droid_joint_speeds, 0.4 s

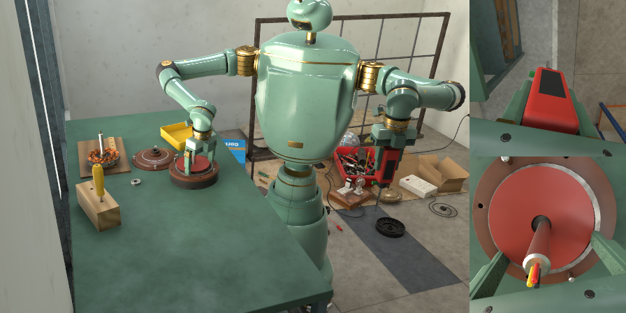R joints 89 60 -97 115 111 -102 19, 417 -297 63, -5 -9 -100, -93 36 1, 109. L joints 106 52 -85 89 139 -126 106, 519 320 244, 1 0 -100, -40 92 0, 42. Torso joints 331. Base. Camera 1699 233 842, -84 -26 -47, -31 95 4

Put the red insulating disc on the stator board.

[0.05, -0.01, 0.00, 0.03, 0.06, -0.05, 0.05, 0.07, 0.00, 0.00, 0.00, 0.00, 0.00, 0.00, 0.00, 0.71, 0.000, 0.000, 0.000, 0.000]
